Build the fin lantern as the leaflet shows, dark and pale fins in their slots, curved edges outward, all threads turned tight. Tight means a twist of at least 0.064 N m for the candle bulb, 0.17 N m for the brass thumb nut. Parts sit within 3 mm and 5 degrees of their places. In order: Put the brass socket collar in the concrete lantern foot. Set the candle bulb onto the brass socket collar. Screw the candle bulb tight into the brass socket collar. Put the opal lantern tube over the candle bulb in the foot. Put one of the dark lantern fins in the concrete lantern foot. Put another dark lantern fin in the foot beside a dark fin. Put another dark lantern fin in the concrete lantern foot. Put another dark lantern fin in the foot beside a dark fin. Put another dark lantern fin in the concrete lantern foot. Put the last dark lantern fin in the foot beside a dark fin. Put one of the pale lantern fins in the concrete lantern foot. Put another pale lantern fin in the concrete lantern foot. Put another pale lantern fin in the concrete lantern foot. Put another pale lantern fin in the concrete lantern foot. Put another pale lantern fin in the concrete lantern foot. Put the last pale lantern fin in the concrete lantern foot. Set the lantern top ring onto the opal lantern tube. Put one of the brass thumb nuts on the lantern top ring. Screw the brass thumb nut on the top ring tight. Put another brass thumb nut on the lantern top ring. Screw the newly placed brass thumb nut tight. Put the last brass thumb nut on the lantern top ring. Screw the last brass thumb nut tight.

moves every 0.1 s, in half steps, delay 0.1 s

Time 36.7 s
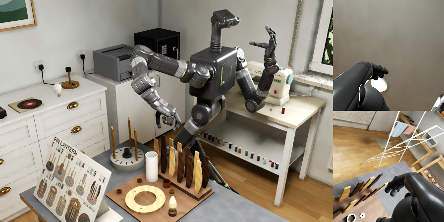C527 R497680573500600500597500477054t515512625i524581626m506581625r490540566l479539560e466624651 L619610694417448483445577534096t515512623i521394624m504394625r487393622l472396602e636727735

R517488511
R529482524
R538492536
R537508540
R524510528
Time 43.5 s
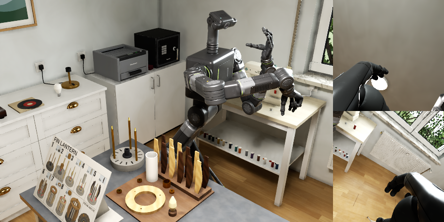C527 R640680612500600500579500561054t515512625i524581626m506581625r490540566l479539560e548644585 L613610687417447483445576534096t515512623i521394624m504394625r487393622l472396602e629727727

hold
B501500498
B502500493
B504501486
B507502478
B509502470
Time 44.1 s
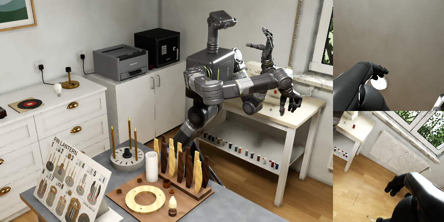C527 R638680609500600500581500559054t515512625i524581626m506581625r490540566l479539560e544644585 L613610685416448485446576536096t515512623i521394624m504394625r487393622l472396602e632727724

B511502463
B514503457
B516504450
B517504444
B519504438
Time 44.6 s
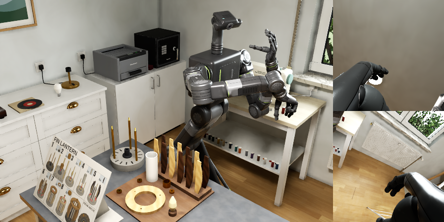C527 R627680595500600500589500545054t515512625i524581626m506581625r490540566l479539560e530644586 L615610674415448499453576544096t515512623i521394624m504394625r487393622l472396602e640727708

B520504434
B522504429
B523504425
B524505423
B525505421
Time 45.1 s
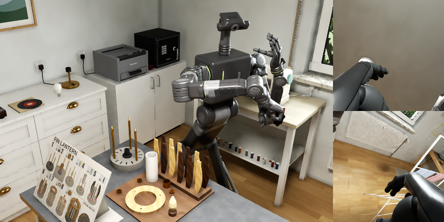C527 R605680576500600500598500519054t515512625i524581626m506581625r490540566l479539560e508644594 L614610655418447522466576555096t515512623i521394624m504394625r487393622l472396602e647727681

B525505419
B525504417
B525504417
B525505418
B525505419
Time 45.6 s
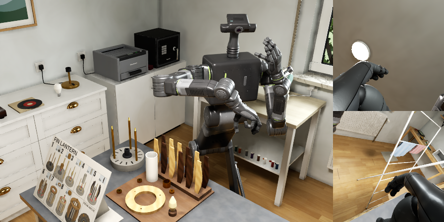C527 R577680563500600500600500491054t515512625i524581626m506581625r490540566l479539560e490644606 L607610637427447544483576562096t515512623i521394624m504394625r487393622l472396602e647727655

B525505422
B524505425
B522504427
B521504430
B520504436
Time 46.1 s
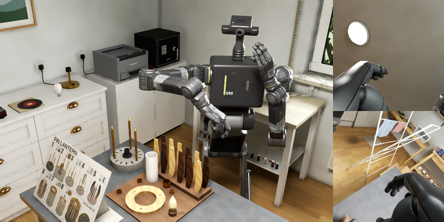C527 R544680559500600500593500462054t515512625i524581626m506581625r490540566l479539560e474644625 L596610620444447564502576565096t515512623i521394624m504394625r487393622l472396602e639727626

B519504441
B516503447
B514503453
B513503459
B511503466
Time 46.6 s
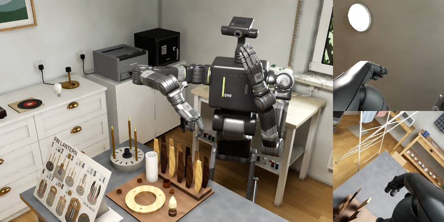C527 R520680562500600500582500443054t515512625i524581626m506581625r490540566l479539560e466644642 L583610611459447574516576563096t515512623i521394624m504394625r487393622l472396602e627727607

B508502473
B505501481
B503501489
hold
hold
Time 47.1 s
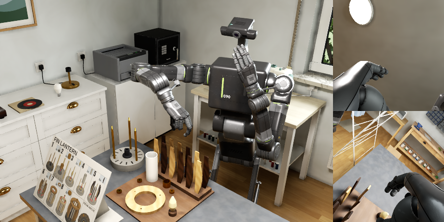C527 R510680565500600500577500436054t515512625i524581626m506581625r490540566l479539560e464644650 L578610608466448578521576561096t515512623i521394624m504394625r487393622l472396602e621727600

hold
hold
R501504502
R492528507503504503500
R481558513508506506500t500501500i500499500m500499500
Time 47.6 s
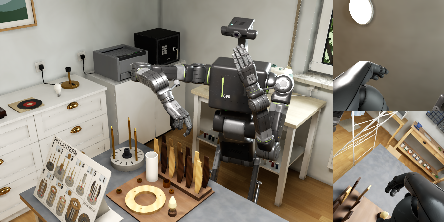C527 R511680565500600500577500436054t515512625i524581626m506581625r490540566l479539560e464644649 L578610608466447578521576561096t515512623i521394624m504394625r487393622l472396602e621727600

R472584518511508509500
R469596521513510508500i500500499m501500500
R467604522514512510500t500501500i500499500m500499500
R467604522514512510500
R470606519511510509500t500505499i500497500m500497499r500500499l500500499
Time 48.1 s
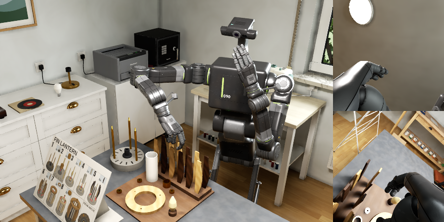C527 R502704570494599512570513430052t515513625i524580625m506580625r490540566l479539560e462652652 L578610608466448578521576561096t515512623i521394624m504394625r487393622l472396602e621727600

R476606517508508506500t500501500i500499500m500499500r499500500l500500499
R485612512506504504500l500499500
R494614506503502503500l500500501e504538492
R501608502
R503592501r501500500
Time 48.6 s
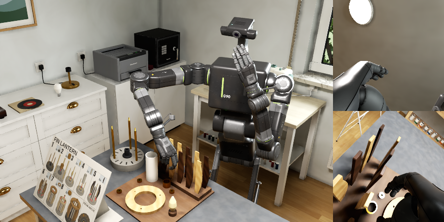C527 R497730573491598518566520428049t515515624i524579625m506579625r489540566l478539560e462660652 L578610608466448578521576561096t515512623i521394624m504394625r487393622l472396602e621727600

R504574501
R503556501
R501530502
hold
R503498501
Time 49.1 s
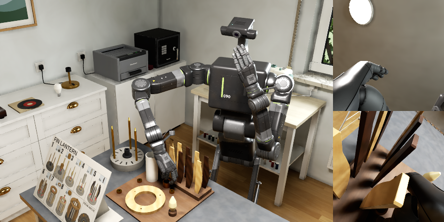C527 R497747573490598518566520428050t515514624i524579625m506579625r490540566l478539560e464668649 L578610608466448578521576561096t515512623i521394624m504394625r487393622l472396602e621727600

hold
hold
R503512503
R504528505
R504536505
R503530503
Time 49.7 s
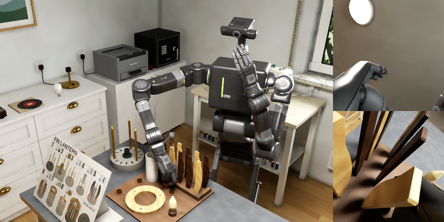C527 R497751573490598518566520428050t515514624i524579625m506579625r490540566l478539560e464670649 L578610608466448578521576561096t515512623i521394624m504394625r487393622l472396602e621727600

R503516501
R503504501
hold
R503498501t500503500i500497500m500497500
Rt500505500i500495500m500495500
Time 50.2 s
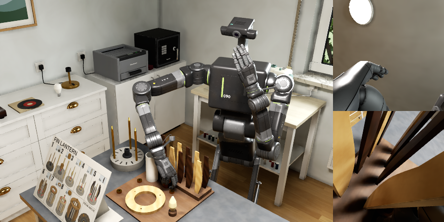C527 R497755573490598518566520428049t515514624i524579625m506579625r490540566l478539560e465672649 L578610608466448578521576561096t515512623i521394624m504394625r487393622l472396602e621727600

Rt500505500
Rt500505500i500495500m500495500
Rt500504500i500495500m500495500
Rt500504500i500495500m500495500
Rt500499500i500495500m500495500
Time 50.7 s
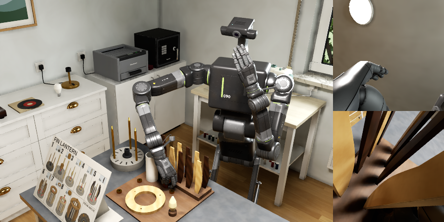C527 R497755573490598518566520428037t515520625i524572625m506572625r490540566l478539560e465672648 L578610608466448578521576561096t515512623i521394624m504394625r487393622l472396602e621727600

Rt500499500i500495500m501500500
Ri500495500
Ri500495500m500501500
Rt500506499i500499499m499497499l500500499
Rt501511498i499497499m499495499r500501498l500500498
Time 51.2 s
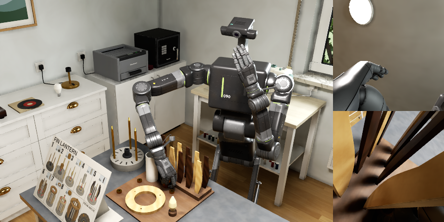C527 R497755573490598518566520428035t515519625i524566626m507571625r490540566l478539560e465672648 L578610608466448578521576561096t515512623i521394624m504394625r487393622l472396602e621727600

R503494501r500500497l501500497
R503478501i499496499m500496499
R503458501t500510498i499494498m500494498r500500497l501501497
R503446501t500511498i499493498m500493498r500500497
R503444501t501512498l500500498
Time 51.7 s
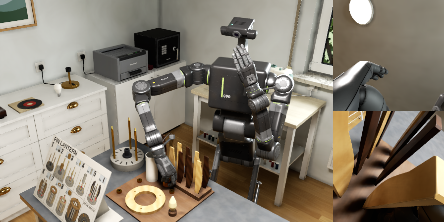C527 R497750573490598518566520428031t515521624i523567625m506569625r491540562l479540556e464669650 L578610608466447578521576561096t515512623i521394624m504394625r487393622l472396602e621727600

R504446501t501514497i499493498m500493497r500500497l500500498
R503446501t501516497i499492498m500492497l500500498
R503446501t501517496r499500497l500501498
R502448499r499501498l500501498
R504448499l500501498
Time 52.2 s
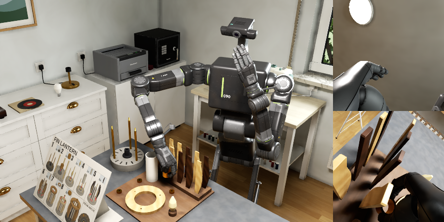C527 R497738574490598518566520428031t515522624i523566625m506569625r491540559l479540553e463664652 L578610608466447578521576561096t515512623i521394624m504394625r487393622l472396602e621727600

R504454501
R503470501i499491498r500501499l500501499
hold
R503496501
R503496501r500501499
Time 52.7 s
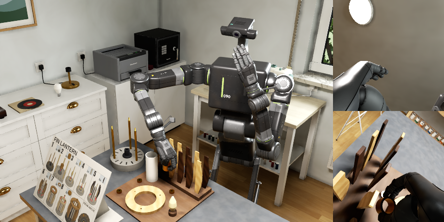C527 R497730573490598518566520428030t515522624i524566625m506569625r490541557l478542551e462661652 L578610608466448578521576561096t515512623i521394624m504394625r487393622l472396602e621727600

hold
R501480504500502500500e498484505
R496450508500504500500
R485420518500508500500
R474404530500512500500
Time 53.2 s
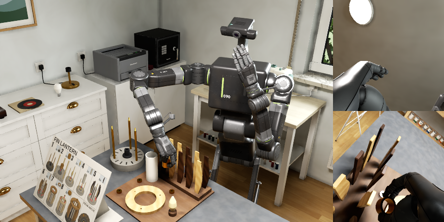C527 R496724574491598518565520426030t515522624i524566625m506569625r490542556l478542551e461658654 L578610608466447578521576561096t515512623i521394624m504394625r487393622l472396602e621727600

R466398541500514500500
R462396545500516500500
R457402548501518502500
R451412553503518501500
R442432564502518499500
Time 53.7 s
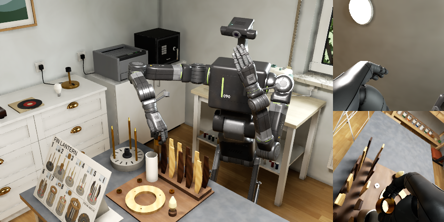C527 R486699585493598519554520418030t515522624i524566625m506569625r490542556l478542551e458650668 L578610608466448578521576561096t515512623i521394624m504394625r487393622l472396602e621727600

R431458575500518500500
R425482583500516500500
R422494586502516499500
R421498584502516499500
R423498584501516502500
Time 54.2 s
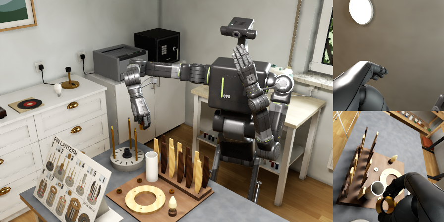C527 R467692605497598520541519411030t515522624i524566625m506569625r490542556l478542551e457651689 L578610608466448578521576561096t515512623i521394624m504394625r487393622l472396602e621727600

R425500583501516502500
R423504584501516502500
R434510571502514499500
R454518550502510499500
R475516526
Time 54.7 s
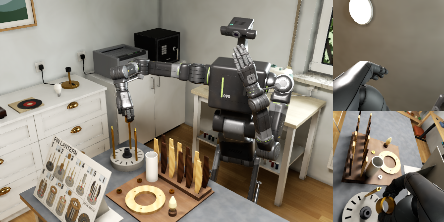C527 R448694625500598520529519406030t515522624i524566625m506569625r490542556l478542551e461656708 L578610608466448578521576561096t515512623i521394624m504394625r487393622l472396602e621727600

R491508510501502502500
hold
hold
hold
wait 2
R501498497
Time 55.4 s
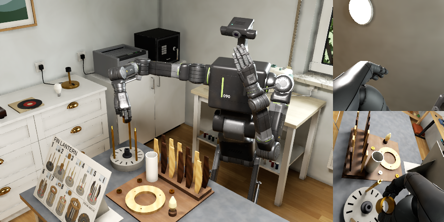C527 R446696627499598520527520406030t515522624i524566625m506569625r490542556l478542551e462657711 L578610608466448578521576561096t515512623i521394624m504394625r487393622l472396602e621727600

hold
hold
hold
R496522495497498497500
R493548492494498496500
R494568494495498498500
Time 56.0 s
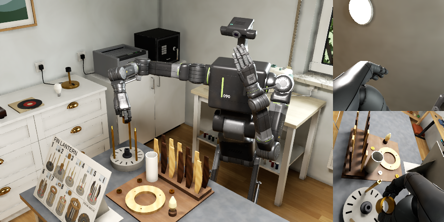C527 R446698626500598519528519406030t515522624i524566625m506569625r490542556l478542551e462657710 L578610608466448578521576561096t515512623i521394624m504394625r487393622l472396602e621727600

R499576496
R502580499
R503582501
R502582499
R502580499
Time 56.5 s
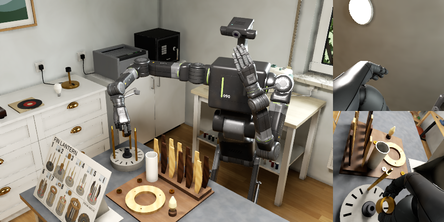C527 R445718626501598518529516406030t515522624i524566625m506569625r490542556l478542551e462658710 L578610608466448578521576561096t515512623i521394624m504394625r487393622l472396602e621727600

R502570499
R502554499
R502530499
hold
hold
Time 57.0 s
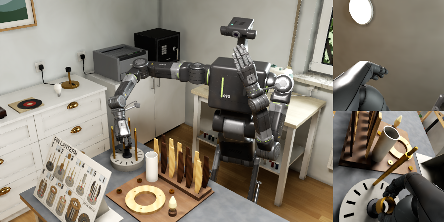C527 R444734625501598517529516406030t515522624i524566625m506569625r490542556l478542551e461659707 L578610608466448578521576561096t515512623i521394624m504394625r487393622l472396602e621727600

R504496501
hold
hold
R502508499
R502516499
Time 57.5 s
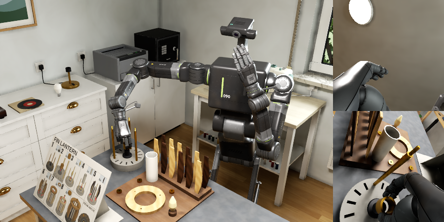C527 R445734626501598517529516406030t515522624i524566625m506569625r490542556l478542551e461659708 L578610608466448578521576561096t515512623i521394624m504394625r487393622l472396602e621727600

R502518499
R502514499
R502508499
hold
hold
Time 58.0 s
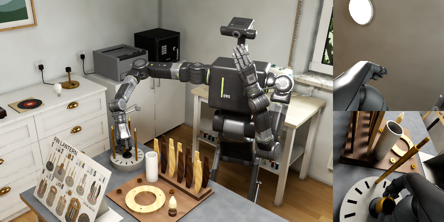C527 R445738626501598517529516406030t515522624i524566625m506569625r490542556l478542551e460660706 L578610608466448578521576561096t515512623i521394624m504394625r487393622l472396602e621727600

hold
R502508499
R502518499
R502524499
R502522499
R504518499
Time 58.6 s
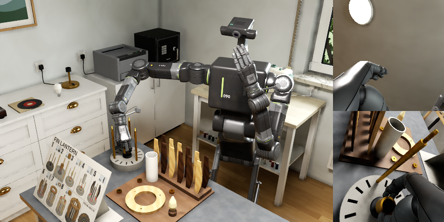C527 R445743626501598517529516406030t515522624i524566625m506569625r490542556l478542551e460660705 L578610608466448578521576561096t515512623i521394624m504394625r487393622l472396602e621727600

R504514499t501512498i499493498m500493498
Rt500504499i500498499m500498499
Rt500499500i500501500m500501500
Ri500502500m500502500
Rt500499500i500503500m500503500
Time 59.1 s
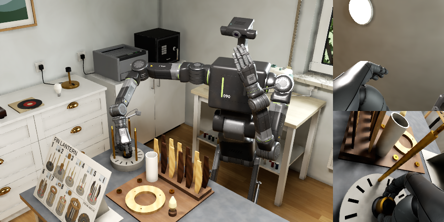C527 R445745626501599517529516406033t515520624i524567625m506569625r490542556l478542551e460661704 L578610608466448578521576561096t515512623i521394624m504394625r487393622l472396602e621727600

Rt500499500i500503500m500503500
R502498499t500495500i500507500m500506500r500499501l500499501
Rt500495500i500508500r500497503l500500503
Rt500497500i500507500m500504500r500499506l500499504
Rt501500500r500499505l501497504
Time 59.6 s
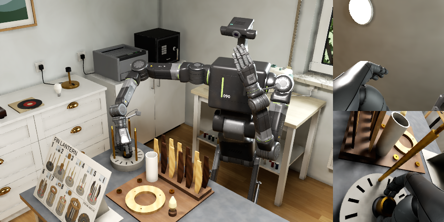C527 R445745626501598517529516406046t515515624i524576625m506576625r490540559l478541554e460661704 L578610608466448578521576561096t515512623i521394624m504394625r487393622l472396602e621727600

Rt500501500l501498504
Rr500500502
Rr500500502l500500503
Rr500500502
Rr500500502
Rr500500502
R502480499
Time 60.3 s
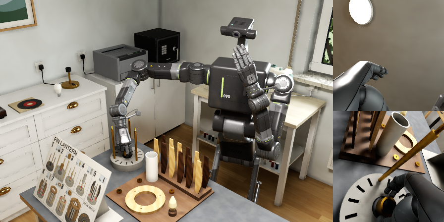C527 R445745626501598517529516406046t515516624i524577625m506577625r490540565l478539559e460661704 L578610608466448578521576561096t515512623i521394624m504394625r487393622l472396602e621727600

R502450499
R502418499
R503398501
R503390501
R500386500
